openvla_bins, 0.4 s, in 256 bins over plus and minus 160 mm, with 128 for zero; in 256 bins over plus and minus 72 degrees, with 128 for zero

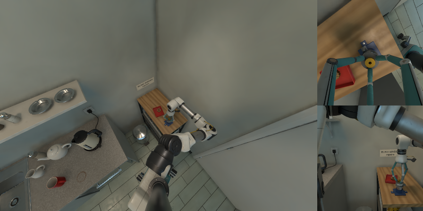R 121 149 1190, 0 52 85, -43 77 -47, 36, tips 0 -25 199, 21 12 199, -21 12 200. Base. Camera 1197, 0 -52 -85

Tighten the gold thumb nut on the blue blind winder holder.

128 128 128 128 85 58 52 128 128 128 128 128 128 128 128 128 128 128 128
